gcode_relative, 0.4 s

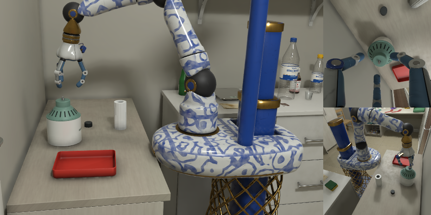R 525 -147 1002, 14 -5 -99, -50 86 -11, 69, tips 0 -42 146, 37 21 146, -37 21 146. Camera 434 1185 1310, -19 -94 -29, -98 19 3

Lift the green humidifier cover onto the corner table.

G91 G1 X12.3 Y20.0 Z-12.5 A1.8 B6.7 C1.6 S68.9
